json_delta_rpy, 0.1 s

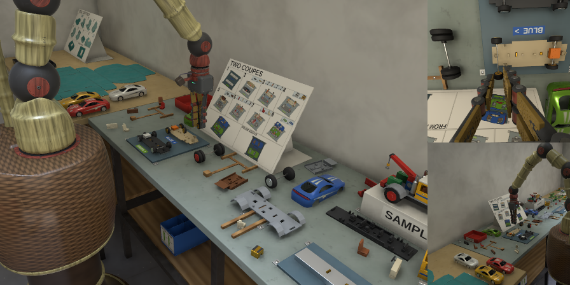R 543 -45 86, -1 -1 -100, -1 100 -1, 17. Base. Camera -157 -1096 647, 52 72 -46, 81 -58 1

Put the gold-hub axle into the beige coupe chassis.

{"arm": {"position": {"x": 0.3, "y": 2.2, "z": -4.6}, "rotation": {"roll": -0.2, "pitch": -0.2, "yaw": -0.1}, "grip": 0.10}}
